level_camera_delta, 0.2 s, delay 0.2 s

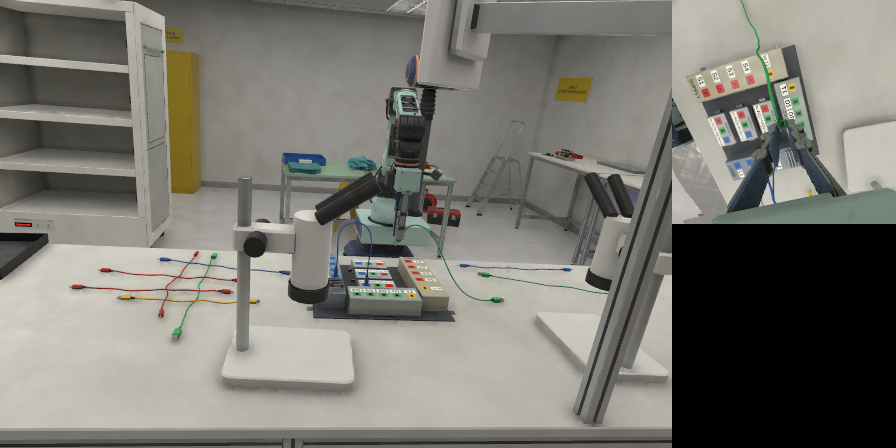R 204 369 1125, 2 100 1, 8 1 -100, 15. Base. Camera 606, 2 31 95, 100 -8 0

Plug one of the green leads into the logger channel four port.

R415526467504501459485 B500500500
